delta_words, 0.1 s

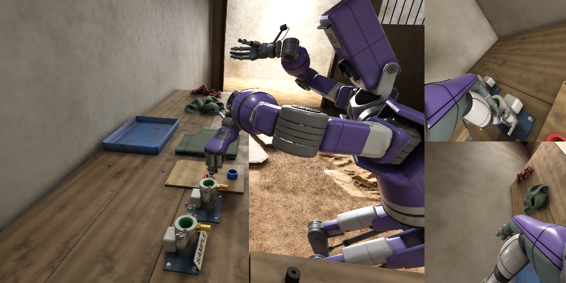R 107 68 1109, -98 -15 -12, -17 39 91, 96, tips 15 -12 123, 21 106 124, 4 106 125, -13 107 122. L 17 402 641, -2 100 -5, 57 5 82, 0, tips 15 -40 125, 17 -55 126, 6 -45 65, -10 -42 58. Base. Camera 520, 1 43 90, 100 -3 0

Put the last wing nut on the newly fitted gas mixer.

R right 0 L left 2 down 1 near 2 cw 8 open 1t501494497i501507497m500500500r500500500
